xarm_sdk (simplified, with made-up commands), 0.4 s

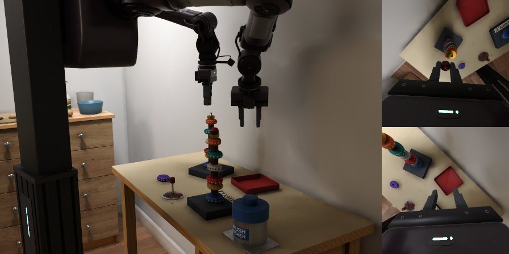R 460 -246 993, 31 21 -93, 57 -82 0, 40. L 508 -9 1037, 0 0 -100, -86 -51 0, 22. Base. Camera -467 -968 1214, 67 72 -20, 73 -68 -2
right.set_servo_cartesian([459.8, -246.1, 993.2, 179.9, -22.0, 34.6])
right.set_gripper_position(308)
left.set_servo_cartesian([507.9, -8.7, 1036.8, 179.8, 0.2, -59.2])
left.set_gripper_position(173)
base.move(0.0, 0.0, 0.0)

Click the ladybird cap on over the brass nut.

right.set_servo_cartesian([459.9, -246.4, 993.2, 179.9, -22.0, 34.6])
left.set_servo_cartesian([502.6, -31.6, 1019.4, 179.8, 0.2, -58.5])
left.set_gripper_position(1)
base.move(-0.1, -0.2, 0.0)
